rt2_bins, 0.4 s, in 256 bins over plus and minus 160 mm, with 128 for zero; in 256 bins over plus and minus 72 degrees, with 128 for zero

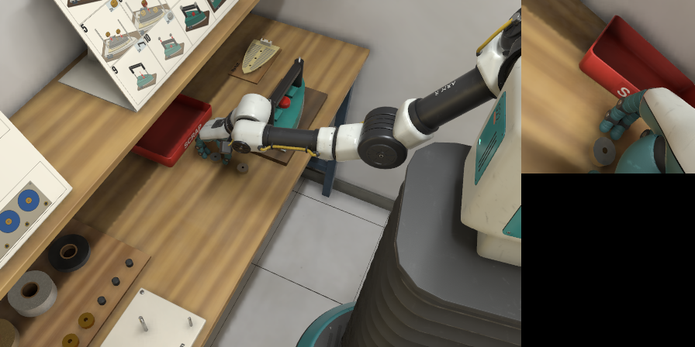R 591 -251 15, 0 0 -100, 99 -17 0, 43, tips 15 18 124, 23 76 125, 6 75 125, -10 41 63, -22 40 56. Base. Camera 242 524 1035, 17 -59 -79, -96 -29 1

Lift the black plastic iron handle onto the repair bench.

0 121 113 166 128 129 128 142 128 128 128 128 128 128 128 128 128 128 128 130 128 128 130 128 128 128
